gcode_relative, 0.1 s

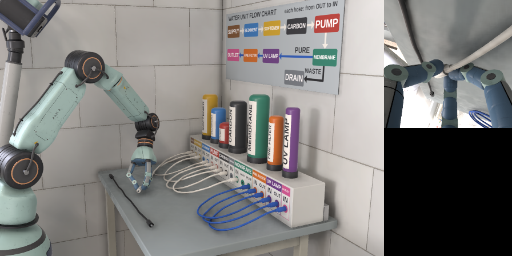R 368 52 29, -25 -48 -84, 92 -38 -6, 6, tips 0 -15 145, 3 7 142, -6 8 144. Base. Camera 4 -1270 523, 39 90 -20, 92 -39 0

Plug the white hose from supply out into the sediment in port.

G91 G1 X9.3 Y6.8 Z14.2 A0.2 B0.5 C6.2 S26.3
M100 (thumb) 0.0 -3.0 3.0
M100 (index) 3.0 1.5 4.5
M100 (middle) -3.0 1.5 5.0
